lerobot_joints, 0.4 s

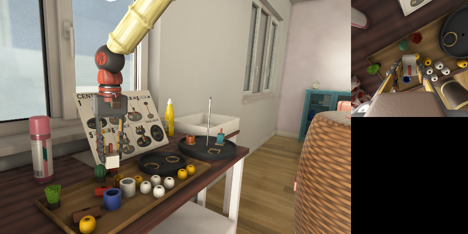R joints -16 42 28 68 1 41 43, 691 193 121, 0 1 -100, -46 -89 -1, 37. Torso joints 328. Base. Camera 198 611 361, 53 -83 -19, -84 -54 4
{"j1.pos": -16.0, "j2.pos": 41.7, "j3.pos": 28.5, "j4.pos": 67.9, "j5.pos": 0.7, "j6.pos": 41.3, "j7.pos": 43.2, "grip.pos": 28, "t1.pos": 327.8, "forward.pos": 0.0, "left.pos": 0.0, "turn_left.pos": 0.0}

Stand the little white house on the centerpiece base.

{"j1.pos": -9.4, "j2.pos": 32.8, "j3.pos": 33.5, "j4.pos": 78.4, "j5.pos": 0.2, "j6.pos": 35.1, "j7.pos": 47.2, "grip.pos": 26, "t1.pos": 327.8, "forward.pos": 0.0, "left.pos": 0.0, "turn_left.pos": 0.0}
